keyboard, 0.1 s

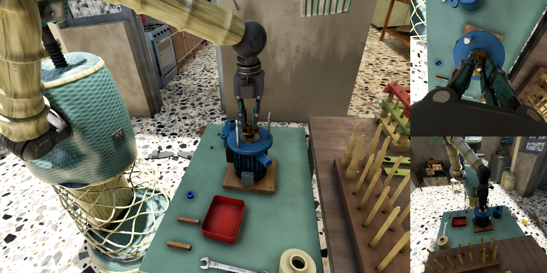R 89 367 593, -1 100 0, 96 1 -27, 20. Camera 597, -7 57 82, 99 13 0

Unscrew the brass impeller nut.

> x20
